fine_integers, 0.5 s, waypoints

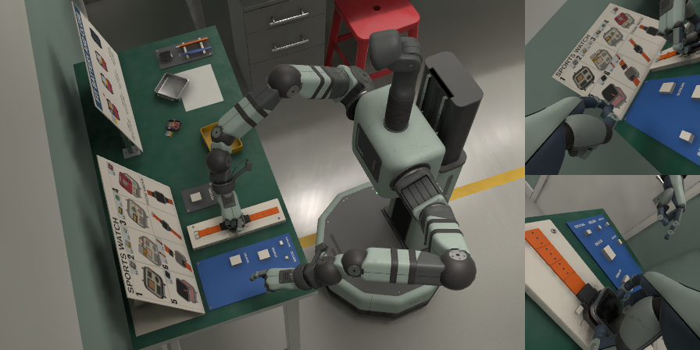R 552 7 28, 7 1 -100, 11 99 1, 27, tips 14 13 91, 13 66 91, 5 38 53, -9 36 47. L 539 258 100, 28 -12 -95, -86 41 -30, 0, tips 28 -65 79, 24 -92 102, 5 -34 53, -9 -32 49. Base. Camera 702 841 1647, -15 -50 -85, -92 38 -6
55182,666,2810,1646,30722,173,2691,1391,1262,9080,1328,6640,9139,522,3787,5260,-867,3586,4733,53917,25820,10013,-15709,24940,-3797,0,2779,-6545,7943,2410,-9188,10175,469,-3383,5333,-860,-3183,4909,0,0,0

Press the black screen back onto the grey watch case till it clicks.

55218,620,2398,1778,30651,225,2829,1292,1123,9114,1309,6739,9139,523,3809,5230,-864,3550,4807,53968,25814,9985,-15707,24938,-3791,0,2772,-6507,8002,2419,-9206,10169,466,-3385,5323,-853,-3180,4969,14,-1,1
